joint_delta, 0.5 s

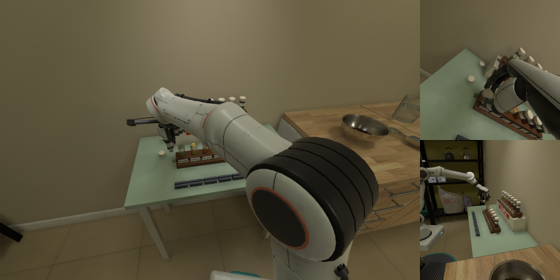R joints -43 13 92 -35 50 23, 565 419 138, 1 0 -100, 95 31 1, 25, tips 21 43 176, 34 89 178, 9 89 178, -14 59 80, -31 59 73. Torso joints 355. Base. Head 7 38. Camera 26 169 614, 78 10 -62, 13 -99 0

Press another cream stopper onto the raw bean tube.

R557519475547480428485t502531489i498486496m499485494r500501500l501500500 B500500500
